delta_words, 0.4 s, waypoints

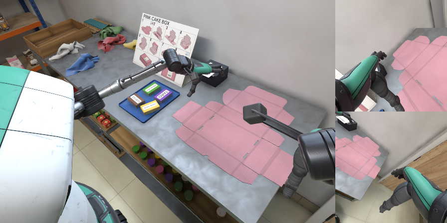R 220 388 203, 0 100 0, 71 0 71, 96, tips 15 -12 123, 21 106 124, 4 106 125, -13 107 122, -28 104 102. L 105 558 685, 16 98 8, -86 18 -48, 96, tips 15 36 106, 21 -130 107, 4 -130 108, -13 -131 104, -31 -124 85. Base. Camera 1510, -7 71 70, 99 10 0

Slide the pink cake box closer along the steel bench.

R right 13 down 18 away 23 tipaway 1 ccw 2 tipright 1t500504501i500497500m500496500r500496500l500497502 L right 1 down 18 away 28 tipaway 1 cw 4 tipright 2t500497503i500504504m500505503r500504503l502504505 B500500500
